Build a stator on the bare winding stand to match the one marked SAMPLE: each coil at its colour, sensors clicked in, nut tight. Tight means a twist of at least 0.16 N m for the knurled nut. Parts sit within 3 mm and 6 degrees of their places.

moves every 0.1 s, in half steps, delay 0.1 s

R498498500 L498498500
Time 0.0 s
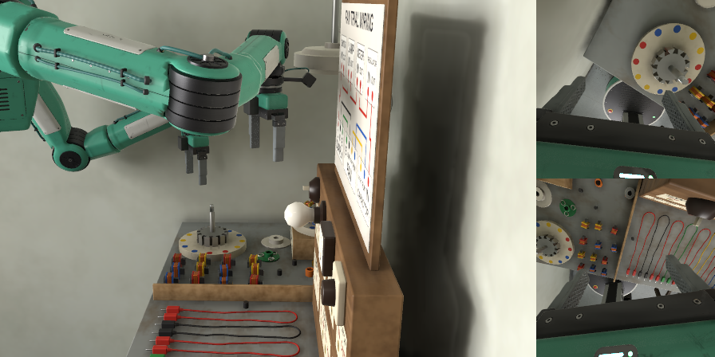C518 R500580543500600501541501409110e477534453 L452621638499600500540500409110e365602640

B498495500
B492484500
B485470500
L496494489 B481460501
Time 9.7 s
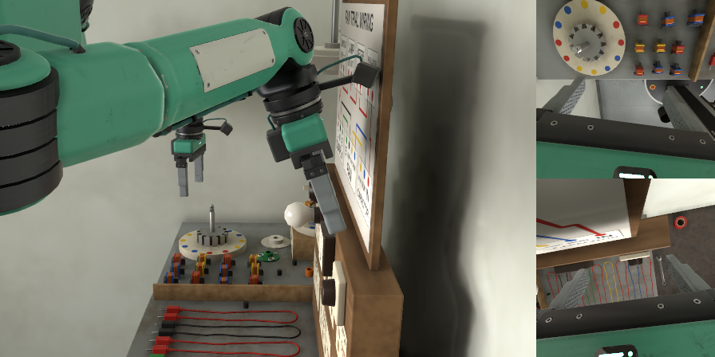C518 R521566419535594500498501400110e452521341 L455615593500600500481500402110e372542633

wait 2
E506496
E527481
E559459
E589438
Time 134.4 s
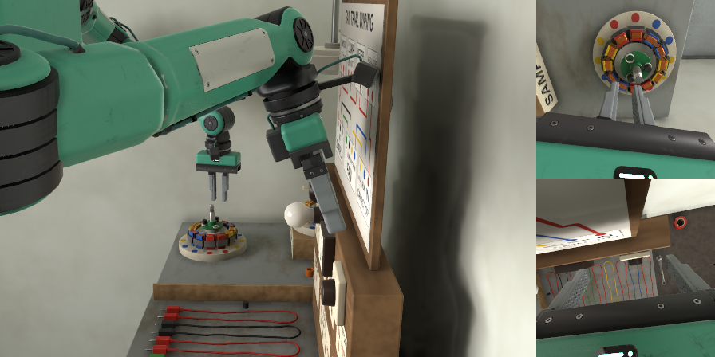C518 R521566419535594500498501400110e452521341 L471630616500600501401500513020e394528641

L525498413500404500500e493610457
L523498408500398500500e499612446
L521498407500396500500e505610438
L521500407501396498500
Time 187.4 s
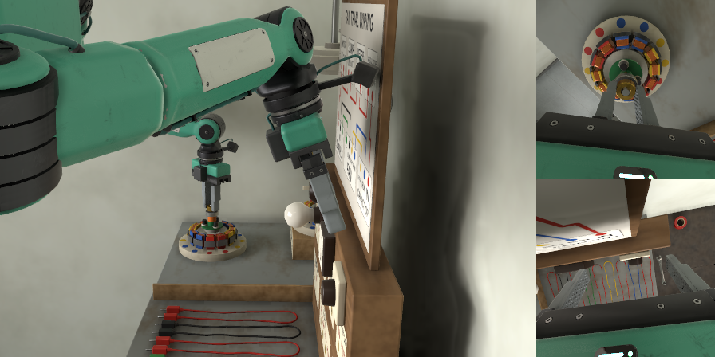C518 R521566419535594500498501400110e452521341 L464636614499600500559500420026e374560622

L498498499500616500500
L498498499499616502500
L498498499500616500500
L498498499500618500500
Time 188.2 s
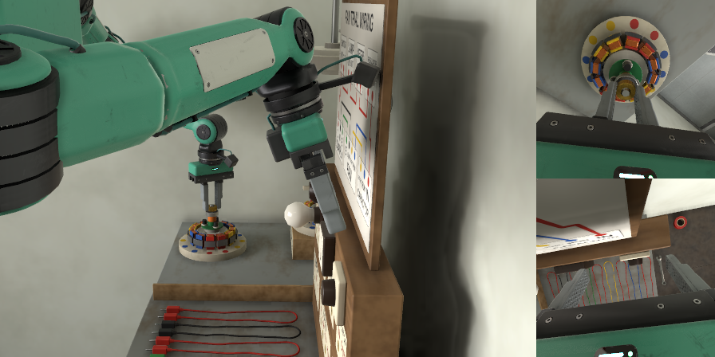C518 R521566419535594500498501400110e452521341 L465636615499600500408499460025e388534639

L498498499500616500500
L498498499500618500500
L498498499500618500500
L498498499500618500500e510494502
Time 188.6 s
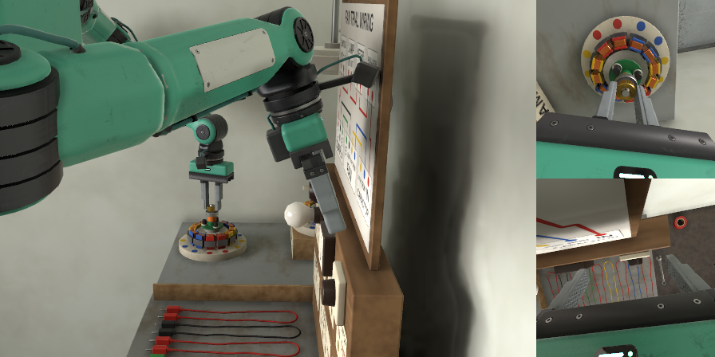C518 R521566419535594500498501400110e452521341 L465636615499600501412499547025e394527641

L496498499500616500500
L496498499500590500500
L496498499500544500500
hold
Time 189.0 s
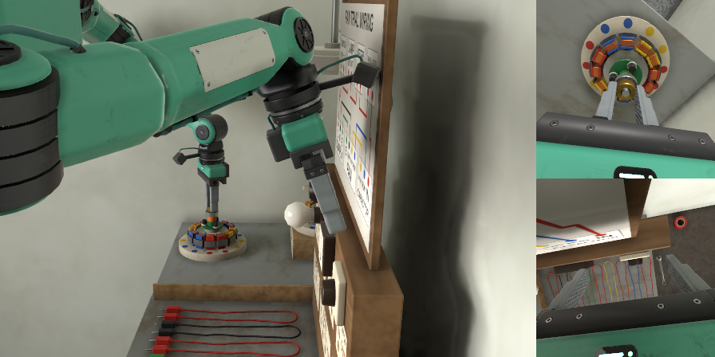C518 R521566419535594500498501400110e452521341 L466636615500600501466499594025e396524642

hold
L496498499500498500510
L496498499500498500509
L498498499500500500500
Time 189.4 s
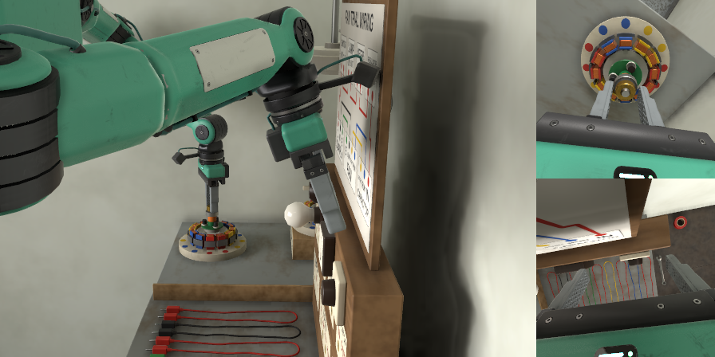C518 R521566419535594500498501400110e452521341 L465637615500600501467499594035e396524642

hold
L498498499500492500500
L498498499500450500500
L498496499500406500500
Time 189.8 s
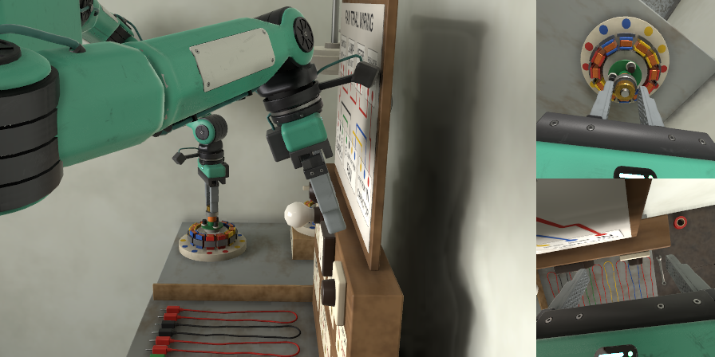C518 R521566419535594500498501400110e452521341 L465637615500600501460499592034e396524642

L496496499500386500500
L496498499500382500500e481524493
L496498499502382501500
L496498499502384501500
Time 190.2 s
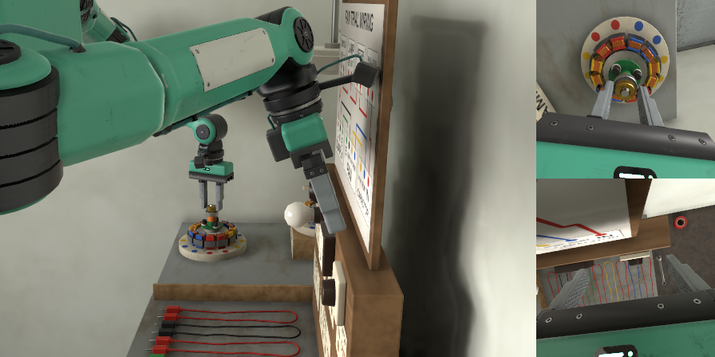C518 R521566419535594500498501400110e452521341 L465636615499600500404499529034e394527641

L498498499503384499500
L499498497501382498500e473540485
L496498499500384500500
L496498499500384500500
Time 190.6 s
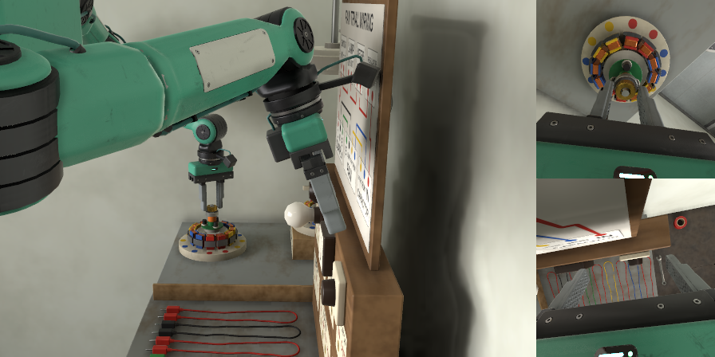C518 R521566419535594500498501400110e452521341 L465636615499600500417500444034e389533639

L499498497502382501500
L497500497502382501500e467560468
L499498497500384500500
L499498497500384500500
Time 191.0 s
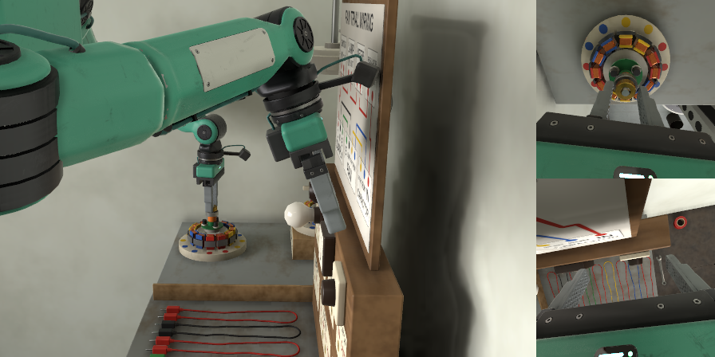C518 R521566419535594500498501400110e452521341 L464636615499600500493500400034e381544634

L499498497502382501500
L499498497503382499500
L499498497501384498500
L499498497500384500500
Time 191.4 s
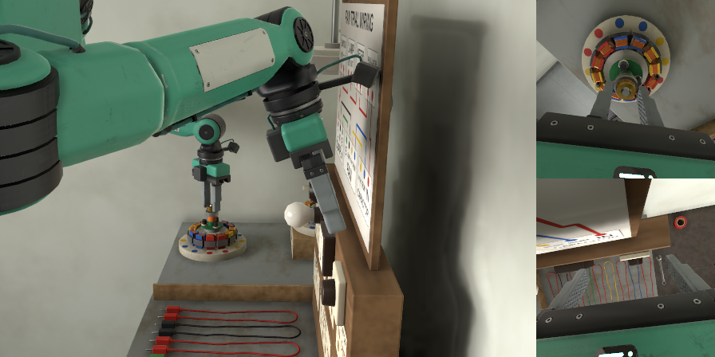C518 R521566419535594500498501400110e452521341 L464636614499600500574501432034e375557624

L498500499502384501500
L500500500502382501500
L500498500500384500500
L500498500501392498466
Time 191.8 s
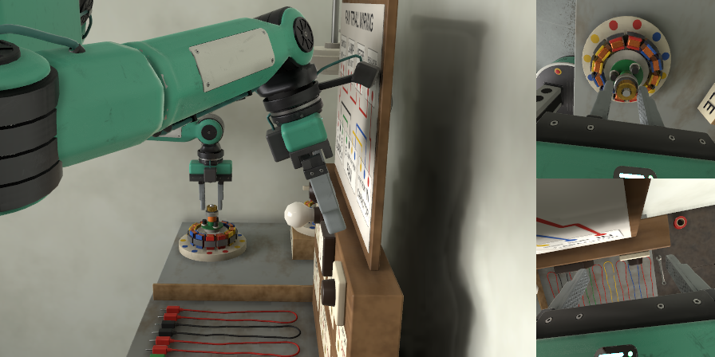C518 R521566419535594500498501400110e452521341 L464637614499600499599502515034e372573610

L498500499502432501500
hold
hold
L497500497500510500500
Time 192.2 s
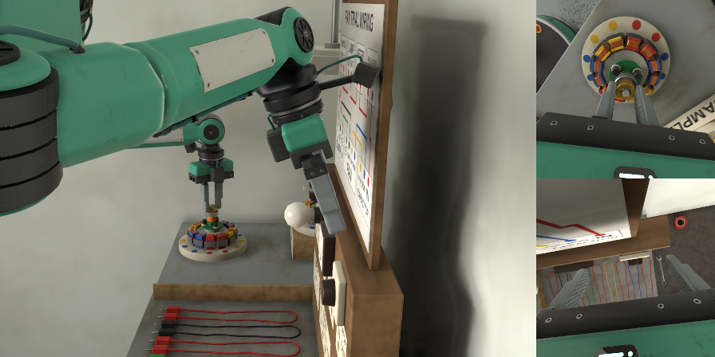C518 R521566419535594500498501400110e452521341 L465637614499600499584502554026e373581599

L497498497500550500500
L497500497500594500500
L497500497500616500500
L496498499500618500500
